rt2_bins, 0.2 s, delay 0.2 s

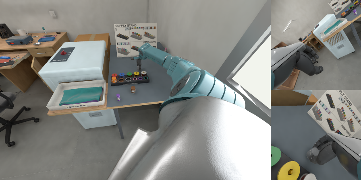R 462 -717 40, 0 0 -100, 63 -78 0, 26, tips 15 26 124, 21 67 125, 4 67 125. L 418 218 147, 20 -14 -97, -80 55 -25, 32, tips 15 -23 124, 21 -70 125, 4 -70 125. Base. Head -59 46. Camera 110 -69 523, 36 -60 -72, -86 -51 0

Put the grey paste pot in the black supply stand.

0 128 128 138 128 128 128 224 128 128 128 128 128 128 128 128 128 128 128 128 128 128 128 171 128 128 128 128 128 128 128 128 128 128 128 128 128 128
